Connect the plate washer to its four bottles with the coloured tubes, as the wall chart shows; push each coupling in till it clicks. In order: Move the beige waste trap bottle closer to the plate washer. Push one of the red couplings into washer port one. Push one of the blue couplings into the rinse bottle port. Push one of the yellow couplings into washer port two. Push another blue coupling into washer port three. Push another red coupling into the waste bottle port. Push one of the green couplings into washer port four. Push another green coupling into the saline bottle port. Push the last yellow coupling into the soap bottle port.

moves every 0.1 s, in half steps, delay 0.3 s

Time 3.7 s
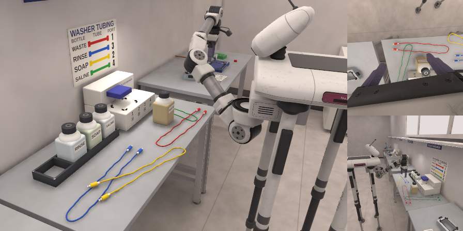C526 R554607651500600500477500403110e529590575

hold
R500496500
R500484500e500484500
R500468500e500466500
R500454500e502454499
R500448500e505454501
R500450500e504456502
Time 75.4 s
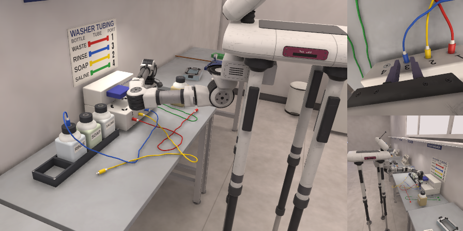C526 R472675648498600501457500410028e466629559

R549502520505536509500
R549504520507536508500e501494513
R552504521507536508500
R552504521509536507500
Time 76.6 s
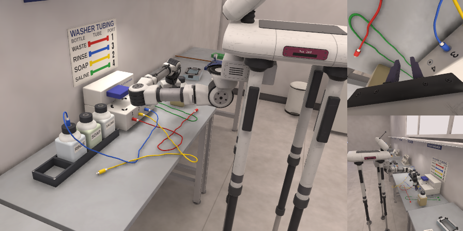C526 R501676661491597521408500462031e467629568

R554504522510536501500
R556504521512536500500
R553502520511536498500
R553502520511536498500
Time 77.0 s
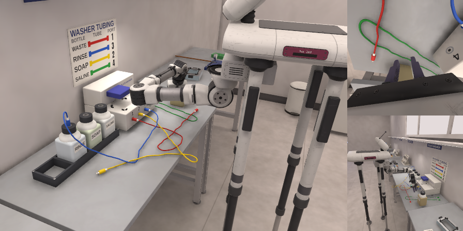C526 R514676666497595531400499492031e468630572

R556502521511536498500
R556504521512536497500e506510515
R556502521511536496500
R555504519510536497500
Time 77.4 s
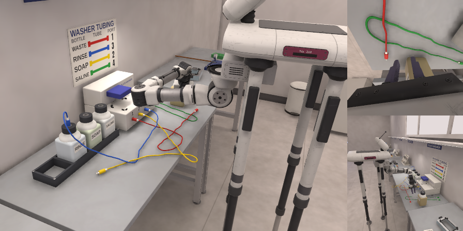C526 R524677670505593538401499515031e470634575

R554506517510534497500
R548508514509530495503
R537512511507524496500
R523512507505518497500
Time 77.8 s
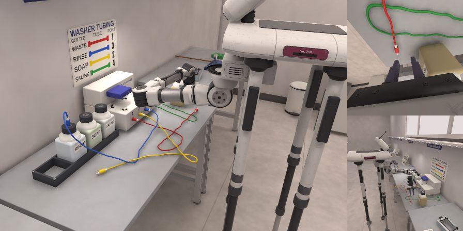C526 R536678674517589542409499540031e471636579

R514512504
R508508502502504499500
hold
hold
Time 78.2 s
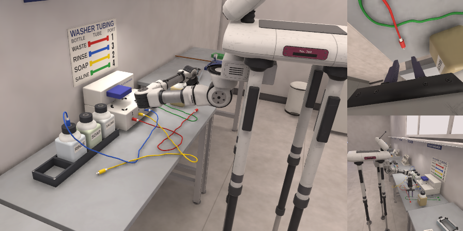C526 R543680676526587542416499555034e473640580

hold
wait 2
R497516499500498500500
R496534498497494499500e500512493
R495556496497492499500e503522489
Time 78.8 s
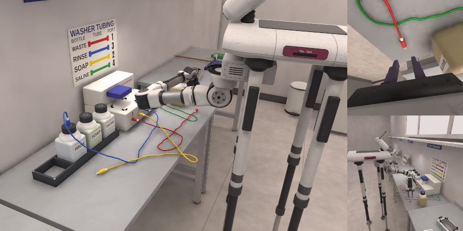C526 R543681676527587542417499555034e473640581

R494566497500490500500e506532487
R497564499500492500500e508534490
R499550503e508526498
R502534503500498500500e507516500
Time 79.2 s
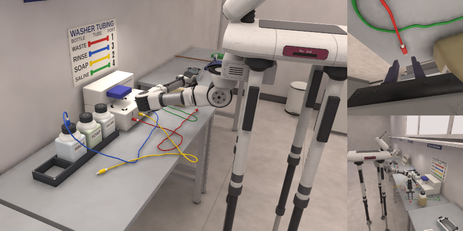C526 R542693676525587543414500550034e474645579

R502520503
R501510502
hold
R500502500500500500466
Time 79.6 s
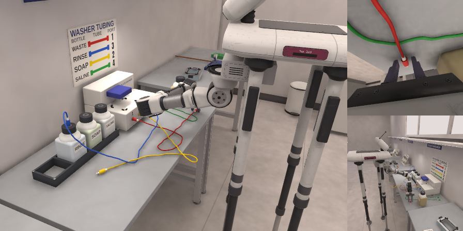C526 R542699676524587543413500549034e475649578

hold
hold
hold
hold
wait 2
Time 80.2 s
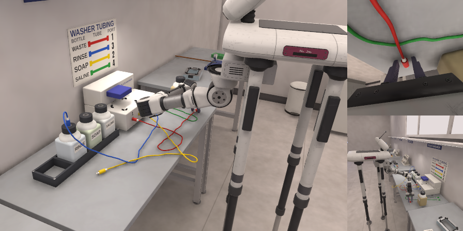C526 R543699676524587543413500549022e475649578

hold
R499496503
R499486503
R498470501498498501500
R499458498497494502500
R499450498495488503500
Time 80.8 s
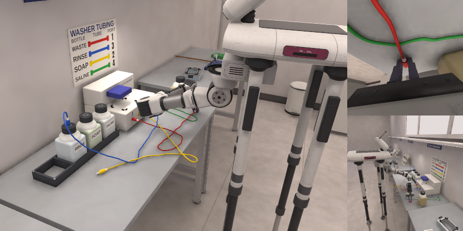C526 R543699677524587543413500549016e475648579

R499448498491484505500
R497452499487476505500e503458540
R495456499482472506500e505456544
R496460498481468507500e508458546
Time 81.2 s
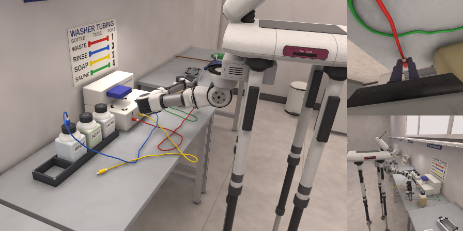C526 R542690676520588542410500543016e475643582

R495460496481468507500e514460547
R495460496480468505500e515462545
R498460497480468502500e515462542
R498460497480468502500
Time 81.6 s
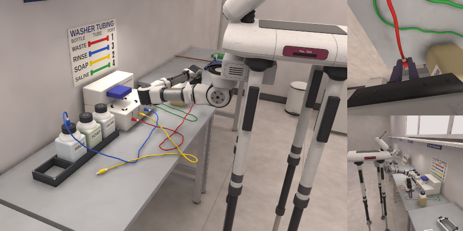C526 R541680676508594534403500523016e476634591

R498460497480468502500
R499460494479468500500
R500460496480466498500
R500458496482466497500
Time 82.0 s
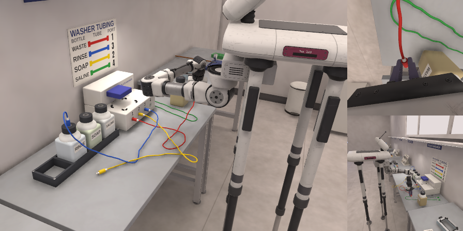C526 R541672675500598521400500500016e479627600

R500458496480468498500e513456522
R501458495481468495500
R501458495480468493500
R501460495482468492500
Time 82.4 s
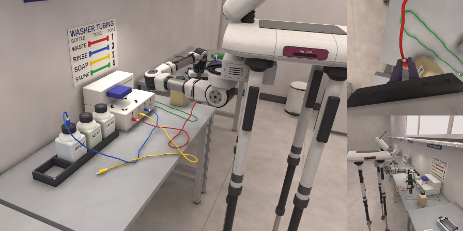C526 R541663674498600507403500476015e483620605

R501458497482468492500e506424503
R502462499483468491500e502418496
R499462503485466490500e504438495
R493472509483466487500e503472498
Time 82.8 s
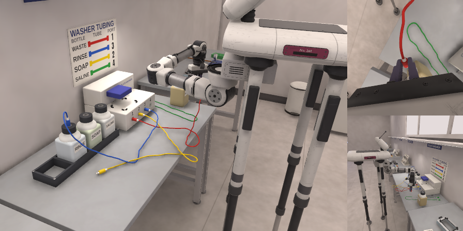C526 R541654673503600493411500454015e485612608

R486480515483468487500e504490502
R483486522486468487500e503506505
R480490526487468486500e503508505
R478494529488468484500
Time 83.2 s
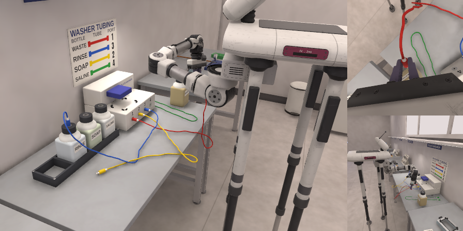C526 R540647674514597483425499434015e486603608

R476494530488468484500
R478494529491468484500
R476494530491466484500
R476494530492466482500
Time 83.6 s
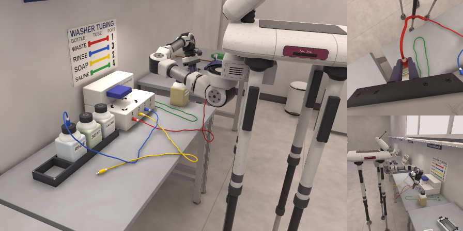C526 R535645680531593479445499416015e486606609

R477494532492468482500
R478494534494468482500
R478494534494468482500
R475494533496466481500e493508492
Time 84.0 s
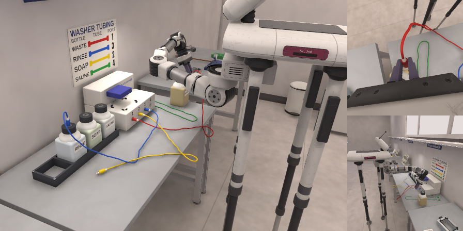C526 R530644687547586483467499406015e486609610

R476492535498466480500e492508491
R475492536498466480500e493514492
R475492536500468479500e493522492
R475492536502468480500e490530492
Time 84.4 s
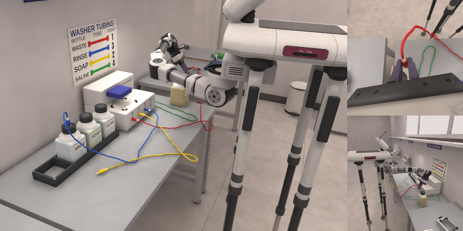C526 R526643693560580492487499401015e485612609

R475492536503468482500
R475492536502466480500
R473492537504466479500
R473496537506468483500
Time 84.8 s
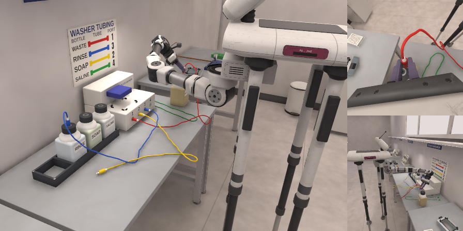C526 R520641700571570507511499401015e484617607

R475498533505472485500
R480502526505476488500
R485508518504482491500
R493512511503490494500
